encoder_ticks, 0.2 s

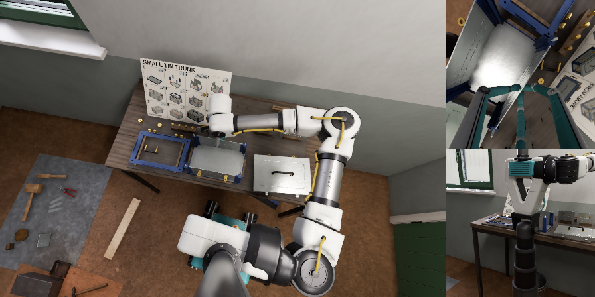R joints 98 7 -101 113 91 -76 97, 423 148 114, 1 3 -100, 99 13 1, 0, tips 0 -6 199, 3 3 200, -5 3 199. Torso joints 400. Base. Camera 44 13 1049, 34 11 -93, 29 -96 0
3160,2131,895,3330,3088,1178,3154,0,0,-6,199,3,3,200,-5,3,199,400,0,0,2048

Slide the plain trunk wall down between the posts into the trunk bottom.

3153,2130,888,3330,3077,1183,3157,18,0,11,192,-16,-13,189,13,-7,190,400,0,0,2048
